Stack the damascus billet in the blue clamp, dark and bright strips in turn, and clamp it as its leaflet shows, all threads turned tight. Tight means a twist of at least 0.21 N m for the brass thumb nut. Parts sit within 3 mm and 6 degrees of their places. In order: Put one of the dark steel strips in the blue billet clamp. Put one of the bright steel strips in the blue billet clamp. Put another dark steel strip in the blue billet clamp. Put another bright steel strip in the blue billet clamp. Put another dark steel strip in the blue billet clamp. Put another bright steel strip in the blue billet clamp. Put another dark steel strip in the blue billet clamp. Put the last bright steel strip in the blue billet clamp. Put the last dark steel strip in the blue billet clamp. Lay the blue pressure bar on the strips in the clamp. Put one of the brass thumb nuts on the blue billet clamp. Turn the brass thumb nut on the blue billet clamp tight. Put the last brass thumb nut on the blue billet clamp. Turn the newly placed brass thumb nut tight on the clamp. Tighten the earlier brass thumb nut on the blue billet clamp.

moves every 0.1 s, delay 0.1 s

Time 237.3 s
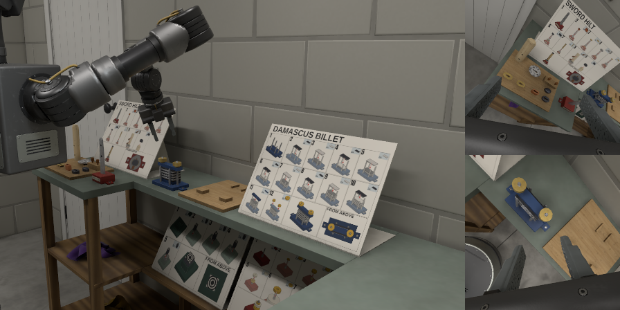C513 R443570624520591538593471522050e471484560 L292533684560564548579464449110e218462602

hold
hold
hold
hold
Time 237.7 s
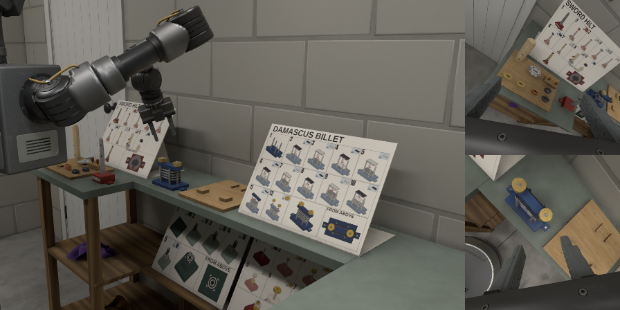C513 R443570624520591538593471522050e471484560 L292533684560564548579464449110e218462602

hold
hold
hold
hold
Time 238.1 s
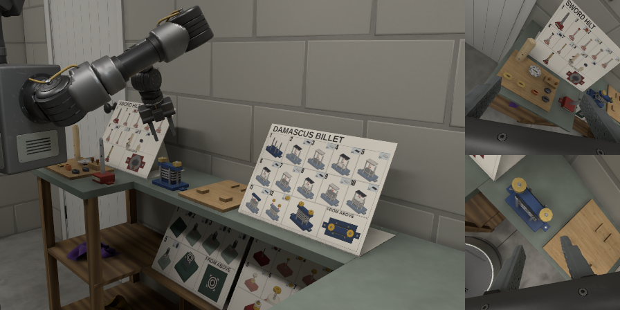C513 R443570624520591538593471522050e471484560 L292533684560564548579464449110e218462602

done
